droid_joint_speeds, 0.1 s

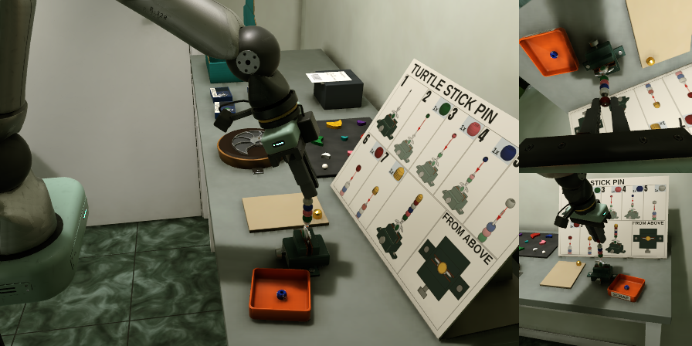R joints 22 14 2 105 -1 37 0, 558 -187 1023, 37 -13 -92, 34 94 0, 15. Torso joints 466. Camera 375 -838 1436, 14 85 -50, 99 -16 0

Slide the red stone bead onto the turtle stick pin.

[0.00, 0.03, 0.00, 0.04, 0.00, -0.07, 0.00, 0.88, 0.000]
